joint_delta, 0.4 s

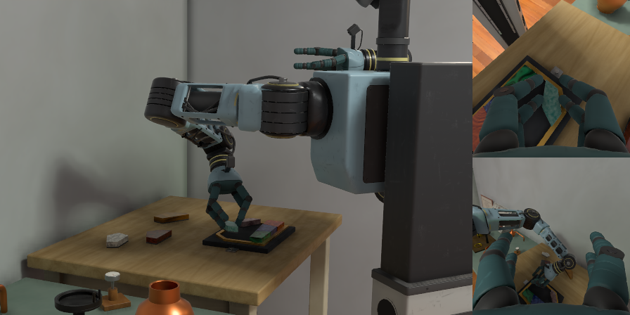R joints 33 -11 -11 143 62 -95 74, 334 32 427, 22 97 -7, 95 -20 23, 112, tips 19 -66 131, 19 66 131, -19 66 131, -19 -66 131. L joints 93 38 -115 89 -61 98 128, 365 209 63, -64 9 -76, 14 99 0, 23, tips 19 20 131, 19 -20 131, -19 -20 132, -19 19 131. Torso joints 713. Base. Camera -1039 833 464, 90 -41 -16, -41 -91 1

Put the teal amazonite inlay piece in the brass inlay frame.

L483496495492487481492501t500500500i500499500m500511496r500489496 B500500500
